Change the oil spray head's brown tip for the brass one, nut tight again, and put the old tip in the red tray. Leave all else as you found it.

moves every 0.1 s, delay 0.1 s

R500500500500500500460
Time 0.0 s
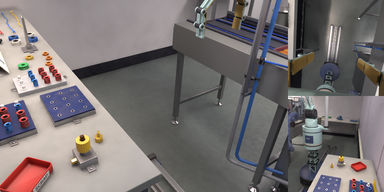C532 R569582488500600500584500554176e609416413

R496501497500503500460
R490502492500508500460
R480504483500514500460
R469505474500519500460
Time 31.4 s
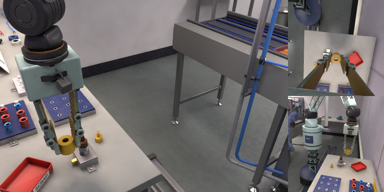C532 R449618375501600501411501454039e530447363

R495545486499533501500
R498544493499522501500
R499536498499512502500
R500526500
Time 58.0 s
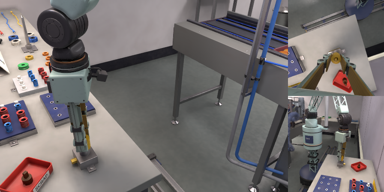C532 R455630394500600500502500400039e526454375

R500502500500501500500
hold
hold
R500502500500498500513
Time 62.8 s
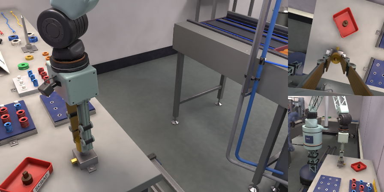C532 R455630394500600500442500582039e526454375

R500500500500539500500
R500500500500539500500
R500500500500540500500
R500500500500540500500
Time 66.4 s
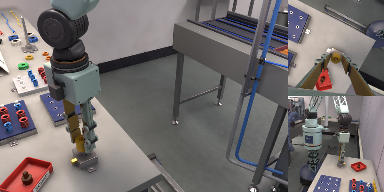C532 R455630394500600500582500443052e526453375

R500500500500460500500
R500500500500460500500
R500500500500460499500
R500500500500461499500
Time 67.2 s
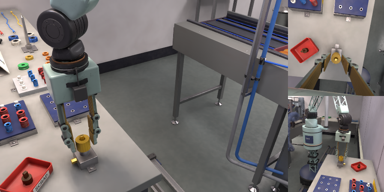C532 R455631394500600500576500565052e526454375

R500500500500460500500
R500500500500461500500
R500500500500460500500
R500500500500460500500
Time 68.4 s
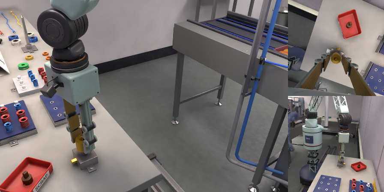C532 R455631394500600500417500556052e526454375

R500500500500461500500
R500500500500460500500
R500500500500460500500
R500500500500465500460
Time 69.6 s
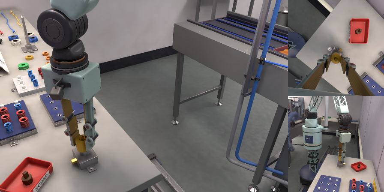C532 R455631394500600500415500553039e526454375

R500500500500540500500
R500500500500540500500
R500500500500540500500
R500500500500540500500
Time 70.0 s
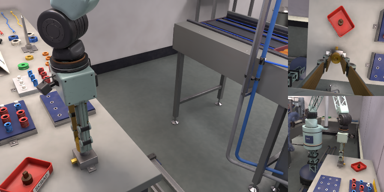C532 R455631394500600500454500589039e526454375

R500500500500540500500
R500500500500540500500
R500500500500540500500
R500500500500540500500
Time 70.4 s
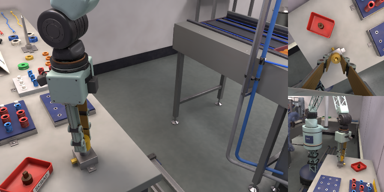C532 R455631394500600500514500599039e526454375

R500500500500540500500
R500500500500540500500
R500500500500540500500
R500500500500540500500
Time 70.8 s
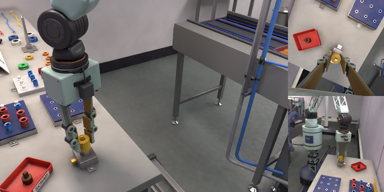C532 R455631394500600500568500573039e526454375

R500500500500540500500
R500500500500539500500
R500500500500540500500
R500500500500540500500
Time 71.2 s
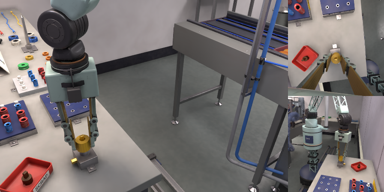C532 R455631394500600500598500521039e526454375

R500500500500540500500
R500500500500540500500
R500500500500540500500
R500500500500540500500
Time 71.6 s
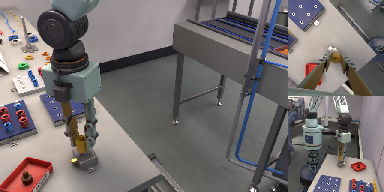C532 R455631394500600500592500460039e526454375

R500500500500539500500
R500500500500539500500
R500500500500540500500
R500500500500540500500
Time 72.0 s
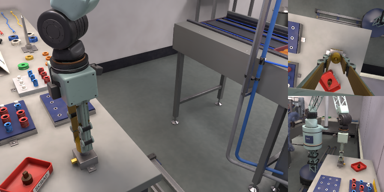C532 R455631394500600500546500411039e526454375

R500500500500540500500
R500500500500535500500
R500500500500519500500
R500500500500506500500
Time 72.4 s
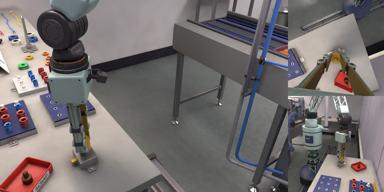C532 R455631394500600500501500400039e526454375

hold
hold
R500500500500498500512
R500500500500493500500
R500500500500480500500
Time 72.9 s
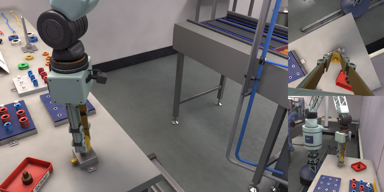C532 R455631394500600500502500400042e526454375

R500500500500467500500
R500500500500461500500
R500500500500460500500
R500500500500460500500
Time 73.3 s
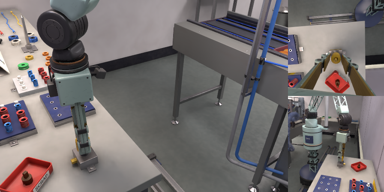C532 R455631394500600500542500409051e526454375

R500500500500460500500
R500500500500460500500
R500500500500460500500
R500500500500460500500
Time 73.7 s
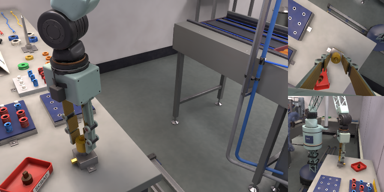C532 R455631394500600500590500457051e526454375

R500500500500461500500
R500500500500461499500
R500500500500460499500
R500500500500460500500
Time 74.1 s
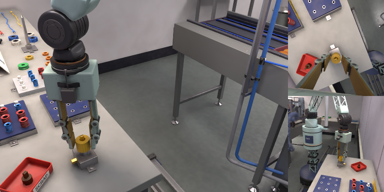C532 R455631394500600500600500509051e526454375

R500500500500461500500
R500500500500460500500
R500500500500460500500
R500500500500460500500
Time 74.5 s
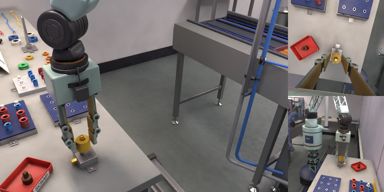C532 R455631394500600500571500570051e526454375

R500500500500461500500
R500500500500461500500
R500500500500460500500
R500500500500460500500
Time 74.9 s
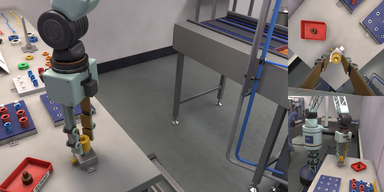C532 R455631394500600500525500597051e526454375

R500500500500460500500
R500499500500461500500
R500500500500461500500
R500501500500460500500
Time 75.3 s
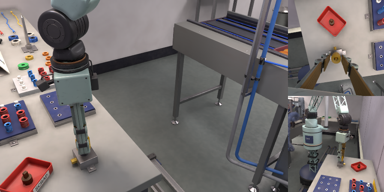C532 R455631394500600500465500594051e526454375

R500500500500460500500
R500500500500460500500
R500500500500464500460
R500500500500479500460
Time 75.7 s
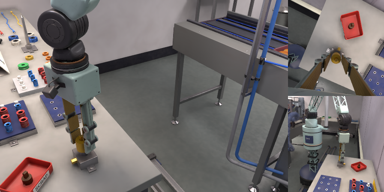C532 R455631394500600500414500551051e526454375

R500500500500499500460
R500500500500519500460
R500500500500534500460
R500500500500540500500
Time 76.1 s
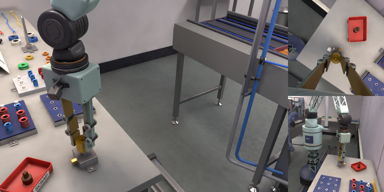C532 R455631394500600500418500557039e526454375

R500500500500541500500
R500500500500541500500
R500500500500540500500
R500500500500540500500
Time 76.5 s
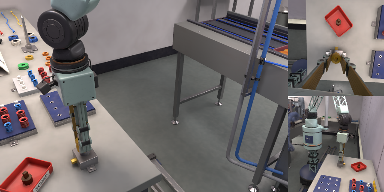C532 R455631394500600500460500592039e526454375

R500500500500540500500
R500500500500540500500
R500500500500540500500
R500500500500540500500
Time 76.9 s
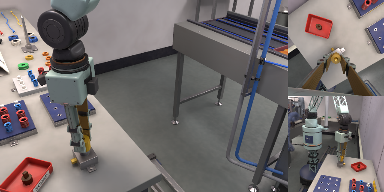C532 R455631394500600500527500596039e526454375

R500500500500540500500
R500500500500540500500
R500500500500540500500
R500500500500541500500
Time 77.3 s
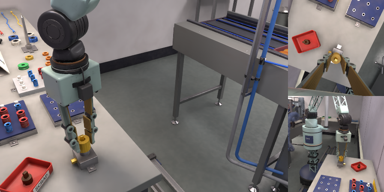C532 R455631394500600500578500563039e526454375

R500500500500541500500
R500500500500540500500
R500500500500540500500
R500500500500540500500
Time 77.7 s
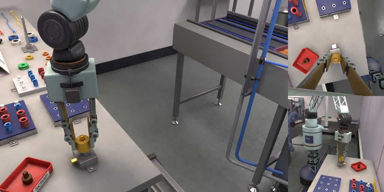C532 R455631394500600500600500506039e526454375

R500500500500540500500
R500500500500540500500
R500500500500540500500
R500500500500537500500
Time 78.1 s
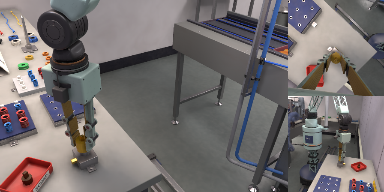C532 R455631394500600500589500454039e526454375

R500500500500531500500
R500500500500528500500
R500500500500528500500
R500500500500530500500
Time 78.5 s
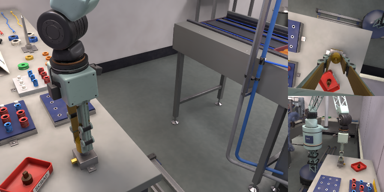C532 R455631394500600500558500418039e526454375

R500500500500530501500
R500500500500529501500
R500500500500528500500
R500500500500520499500
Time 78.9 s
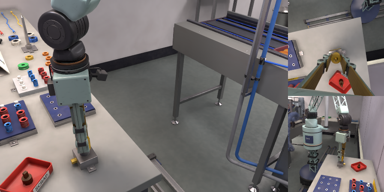C532 R455631394499600500514500401039e526454375

R500500500500511500500
hold
hold
R500500500500502499522
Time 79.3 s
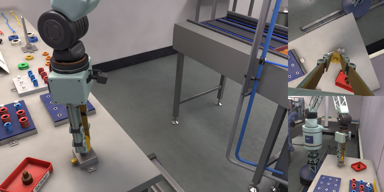C532 R455631394500600500502500400039e526454375

hold
hold
hold
hold
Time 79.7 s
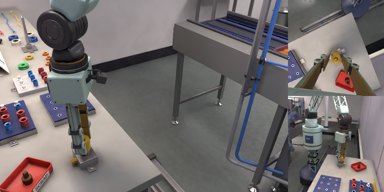C532 R455631394500600500500500400062e526454375

hold
R500499500
R500494500
R500488500
R500478500
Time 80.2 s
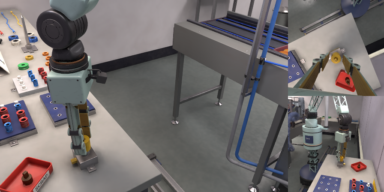C532 R455630394500600500500500400062e526453375

R500470500500500500518
R500464500
R500464500
R500469500
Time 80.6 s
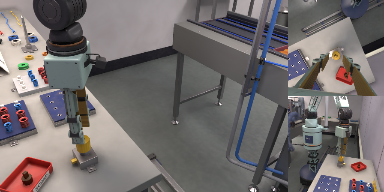C532 R455616394500600500500500400073e535444373

R500476500
R499485500
R499491500
R500496500
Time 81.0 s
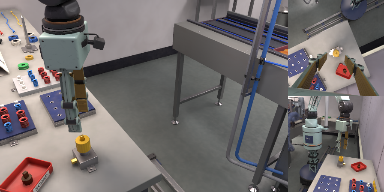C532 R455607394500600500500500400080e538441372

hold
hold
R500500500
hold
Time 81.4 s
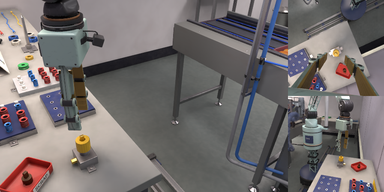C532 R455606394500600500500500400080e538441372

hold
hold
hold
hold
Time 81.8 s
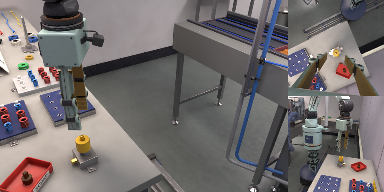C532 R455606394500600500500500400080e538441372

hold
hold
hold
hold
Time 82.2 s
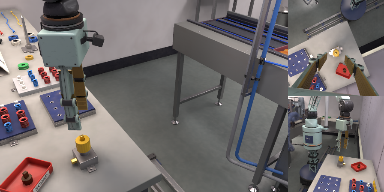C532 R455606394500600500500500400080e538441372

done
